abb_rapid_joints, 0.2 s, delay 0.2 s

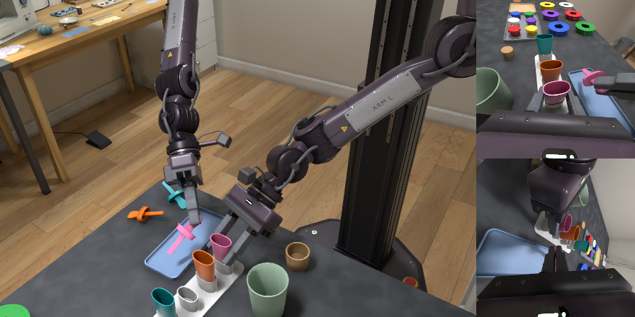R joints 40 36 -88 64 -6 8 -31, 550 -104 88, 47 60 -65, 50 43 75, 3. L joints 17 -2 -57 45 26 -16 -147, 557 -28 54, 78 -16 -60, -19 -98 0, 41. Torso joints 945. Camera 920 367 660, -59 -55 -59, -65 75 -5
T_ROB_R: MoveAbsJ [40.4,35.6,-88.0,64.4,-5.6,8.2,-31.3], vmax, fine, tool0;
T_ROB_R: g_MoveTo 2.9;
T_ROB_L: MoveAbsJ [17.2,-2.5,-57.3,44.6,25.6,-16.2,-146.5], vmax, fine, tool0;
T_ROB_L: g_MoveTo 41.0;
Set_torso [944.6];

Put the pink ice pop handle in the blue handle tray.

T_ROB_R: MoveAbsJ [35.7,30.4,-94.4,55.7,12.2,3.7,-46.0], vmax, fine, tool0;
T_ROB_R: g_MoveTo 0.1;
T_ROB_L: MoveAbsJ [17.3,-2.6,-57.3,44.2,25.5,-16.0,-146.4], vmax, fine, tool0;
T_ROB_L: g_MoveTo 30.6;
